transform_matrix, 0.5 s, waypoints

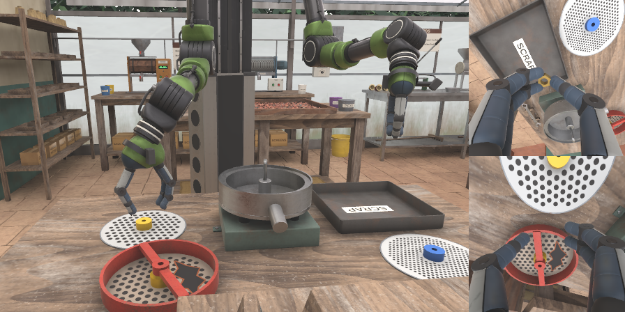R 334 -511 892, 1 0 -100, 0 100 0, 49, tips 0 -34 146, 12 33 147, -12 33 147. L 578 39 1032, -1 0 -100, 55 -84 0, 7, tips 0 12 145, 12 -13 146, -12 -12 146. Base. Camera 1016 -774 1189, -78 57 -26, 59 81 0
right matrix: -1.000 0.002 0.006 0.334 0.002 1.000 0.002 -0.511 -0.006 0.002 -1.000 0.892; gripper: 0.049; thumb: 0.000 -0.034 0.146; index: 0.012 0.033 0.147; middle: -0.012 0.033 0.147
left matrix: 0.837 0.548 -0.005 0.578 0.548 -0.837 0.002 0.039 -0.004 -0.004 -1.000 1.032; gripper: 0.007; thumb: 0.000 0.012 0.145; index: 0.012 -0.013 0.146; middle: -0.012 -0.012 0.146
base: 0.000 0.000 0.000

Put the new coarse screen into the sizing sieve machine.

right matrix: -0.971 0.239 0.003 0.224 0.239 0.971 0.004 -0.482 -0.002 0.005 -1.000 0.856; gripper: 0.050
left matrix: 0.845 0.535 -0.007 0.579 0.535 -0.845 0.000 0.039 -0.006 -0.003 -1.000 1.032; gripper: 0.000; thumb: 0.000 0.005 0.142; index: 0.012 -0.006 0.143; middle: -0.012 -0.007 0.144
base: -0.001 0.000 0.000
